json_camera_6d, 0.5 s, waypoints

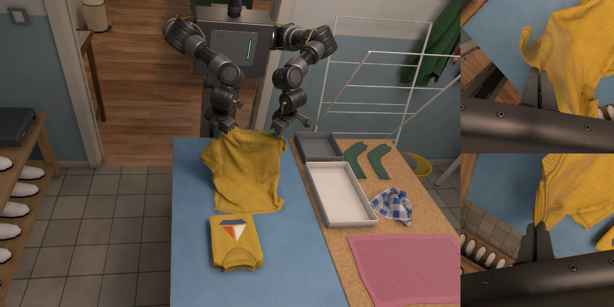R -50 -71 1250, -13 57 81, 76 58 -29, 2. L 192 -73 1289, -13 56 82, -63 58 -51, 2. Base. Camera 1889, 11 -72 -68
{"right": {"position": [-0.050, -0.071, 1.250], "rotation": [0.634, -0.583, 0.507, 0.762, 0.581, -0.285], "gripper": 0.002}, "left": {"position": [0.192, -0.073, 1.289], "rotation": [0.761, 0.586, -0.278, -0.635, 0.585, -0.505], "gripper": 0.002}, "base": [0.000, 0.000, 0.000]}

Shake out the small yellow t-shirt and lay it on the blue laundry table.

{"right": {"position": [-0.061, -0.068, 1.314], "rotation": [0.640, -0.607, 0.471, 0.756, 0.606, -0.247], "gripper": 0.003}, "left": {"position": [0.182, -0.070, 1.352], "rotation": [0.755, 0.610, -0.240, -0.640, 0.609, -0.468], "gripper": 0.001}, "base": [0.000, 0.000, 0.000]}
